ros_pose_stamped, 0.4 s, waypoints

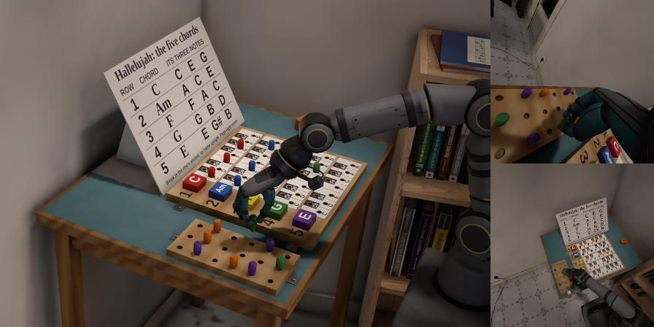R 478 211 84, 0 0 -100, 83 56 0, 9, tips 12 28 104, 20 49 106, 5 52 105. Base. Camera 45 1283 918, 34 -78 -52, -90 -43 7
pose: {position: {x: 0.4782, y: 0.2111, z: 0.0844}, orientation: {x: 0.468, y: 0.884, z: 0.000, w: 0.002}}
gripper: {position: 0.0091}
thumb: {thumb_x: 0.0124, thumb_y: 0.0284, thumb_z: 0.1040}
index: {index_x: 0.0198, index_y: 0.0487, index_z: 0.1057}
middle: {middle_x: 0.0053, middle_y: 0.0516, middle_z: 0.1048}
base: {forward: 0.0000, left: 0.0000, turn_left: 0.000}

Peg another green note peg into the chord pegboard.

pose: {position: {x: 0.4743, y: 0.0971, z: 0.0884}, orientation: {x: 0.568, y: 0.823, z: 0.001, w: -0.001}}
gripper: {position: 0.0000}
thumb: {thumb_x: 0.0129, thumb_y: 0.0353, thumb_z: 0.1022}
index: {index_x: 0.0188, index_y: 0.0447, index_z: 0.1047}
middle: {middle_x: 0.0052, middle_y: 0.0476, middle_z: 0.1038}
base: {forward: -0.0001, left: 0.0000, turn_left: 0.000}
